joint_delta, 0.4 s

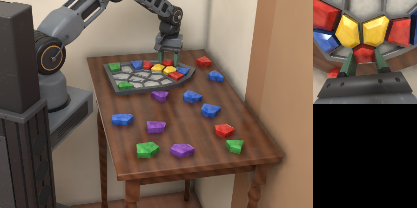R joints 22 55 71 0 53 151, 590 -213 814, 0 -1 -100, -13 99 -1, 48. Torso joints 460. Base. Camera -1126 -833 1680, 81 31 -50, 38 -93 3

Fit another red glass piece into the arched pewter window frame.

R500505498500497500515 B500500500
